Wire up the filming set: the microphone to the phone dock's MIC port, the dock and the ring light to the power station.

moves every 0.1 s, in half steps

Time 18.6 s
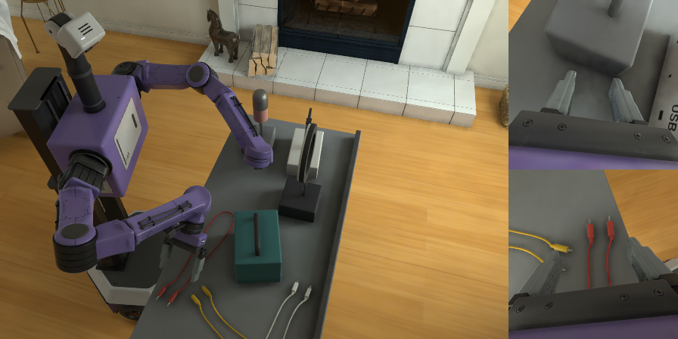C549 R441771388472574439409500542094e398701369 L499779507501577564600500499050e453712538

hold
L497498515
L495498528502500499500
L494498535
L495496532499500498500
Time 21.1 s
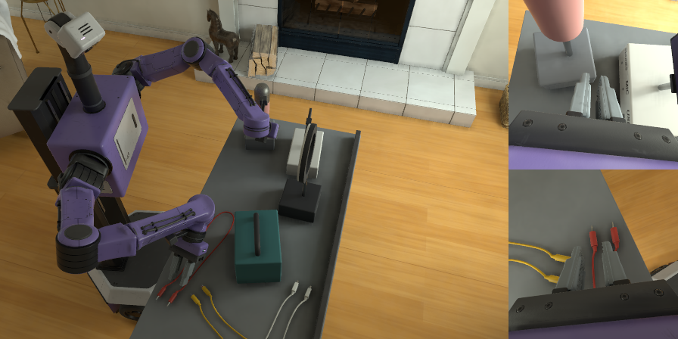C549 R441774383467571438412500547028e399702369 L511756518522576561593502463010e450696550

R501498502 L558432509502542503486
L557434512501542502500
L556438515502542503500
R500500500 L553442517501544502500
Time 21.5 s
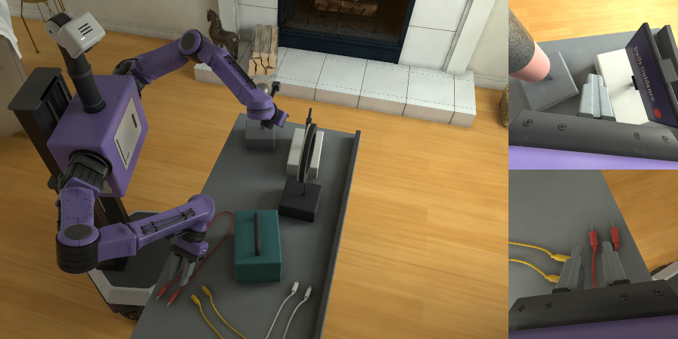C549 R441774383467571438412500547028e399702369 L521744520536576554579505439000e448692554

L552446519503544501500
L548450521503544501500
L548456524503544501500
L545460528503544501500
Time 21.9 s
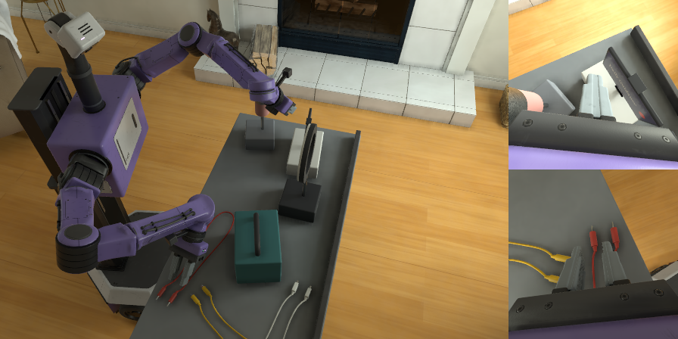C549 R441774383467571438412500547028e399702369 L530735523549576543560507420000e447689561

L542466530502544499500
L538470532502544499500
L535478535500542500500
L532482537500544500500
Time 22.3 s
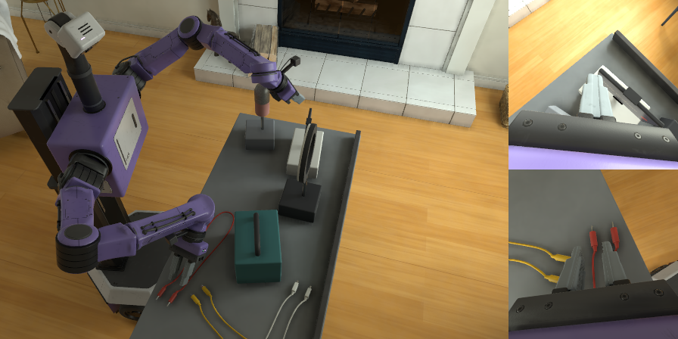C549 R441774383467571438412500547028e399702369 L537730529559576528535507407000e446690572

L528490539499544498500
L524494539501544497500
L521502541499542498500
L517506539499542498500
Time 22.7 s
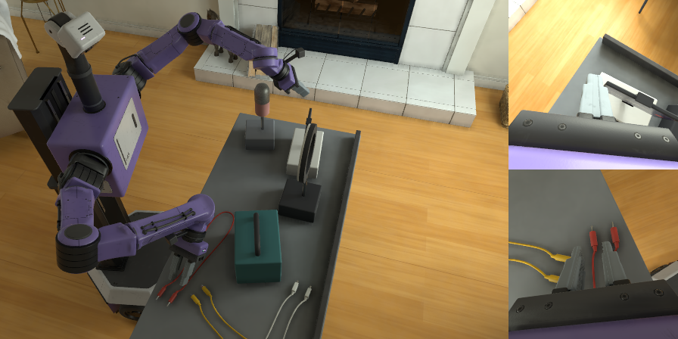C549 R441774383467571438412500547028e399702369 L542729536565575511509507401000e443693584

L511512537499544498500
L509516534499544498500
L505522529499544498500
L503526526497544499500
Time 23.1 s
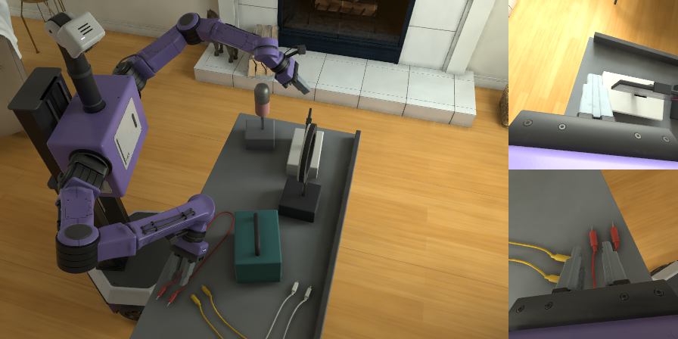C549 R441774383467571438412500547028e399702369 L543732542567574492481507402000e440699595

L497528520497544499500
L493532513497544499500
L490536503499542498500
L489538497499542498500
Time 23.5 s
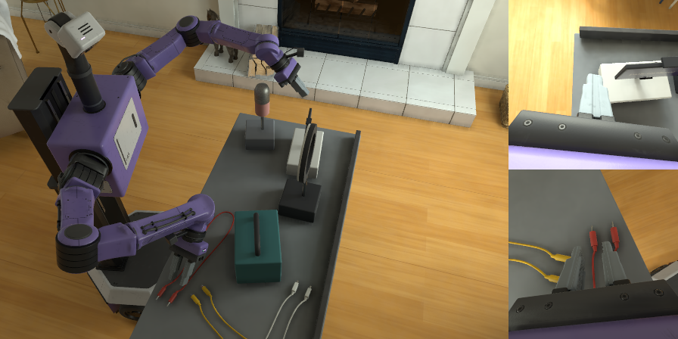C549 R441774383467571438412500547028e399702369 L543737544563574476458506409000e437706602

L485540490499544498500
L482544485497544499500
L481548478497544499500
L479548475497544499500
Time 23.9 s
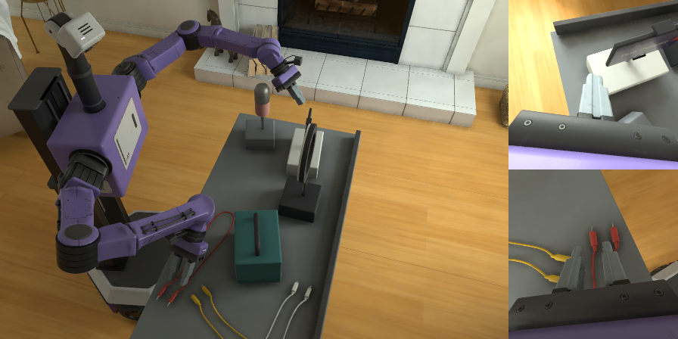C549 R441774383467571438412500547028e399702369 L539746541553573457433505426000e436712605

L476550470497544499500
L474550466496544497500
L475550463496542497500
L476546465497540499500
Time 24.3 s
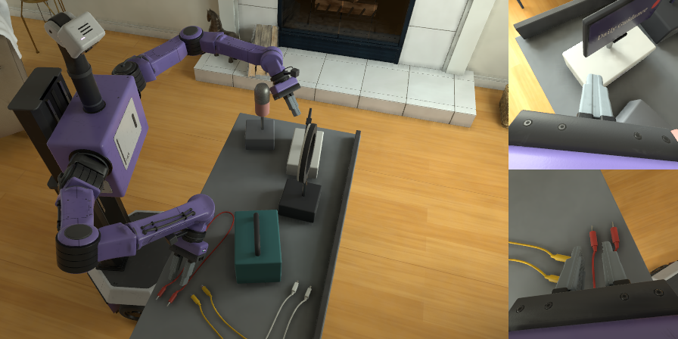C549 R441774383467571438412500547028e399702369 L535755535540571442415505447000e437718605

L479540470499534498500
L485530476499526498500
L490518485
L494508494498506501500
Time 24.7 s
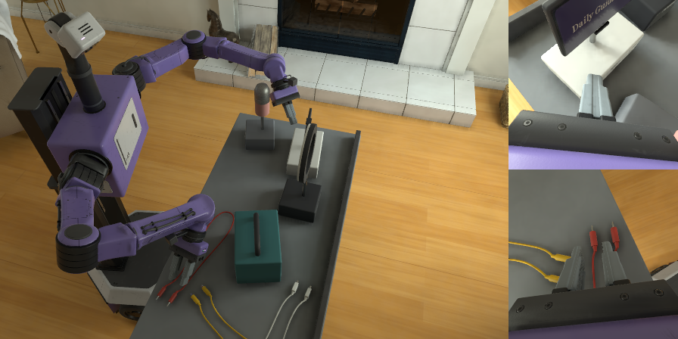C549 R441774383467571438412500547028e399702369 L532760531532571437409506460000e439721603

hold
hold
hold
R493514488
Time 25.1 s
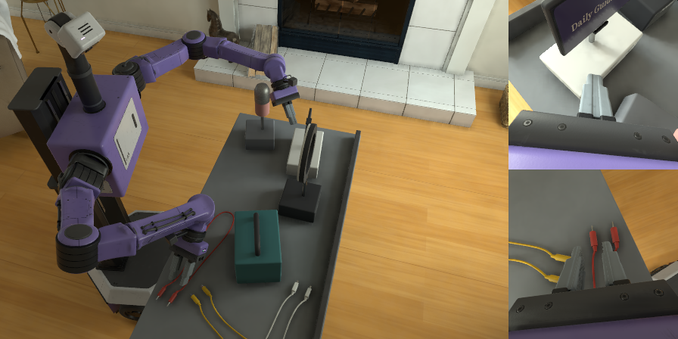C549 R441774383467571438412500547028e399702369 L532761531531570436408505460000e439721603

R486528476
R482538467
R483538466
R487530473
